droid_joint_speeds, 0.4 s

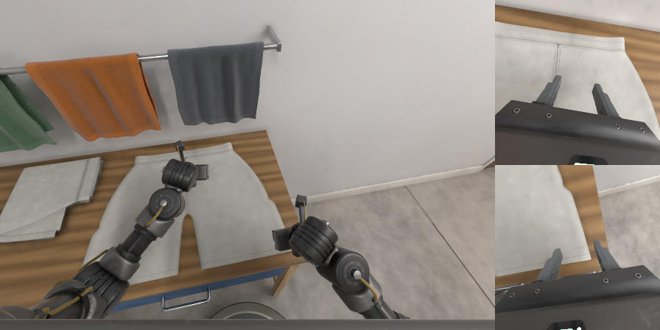R joints -2 14 -37 130 -10 -99 38, 369 -114 893, 41 8 -91, 20 -98 0, 60. L joints 17 13 -33 100 16 -75 22, 598 183 891, 64 4 -77, 5 -100 0, 60. Torso joints 844. Base. Head 0 52. Camera 125 0 1533, 61 0 -79, 0 -100 0

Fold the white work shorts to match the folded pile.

[0.00, -0.01, 0.01, 0.01, 0.00, -0.01, -0.02, 0.45, 0.01, 0.00, -0.01, 0.01, 0.00, -0.01, 0.00, 0.46, -0.016, 0.000, 0.000, 0.000, 0.00, 0.00]
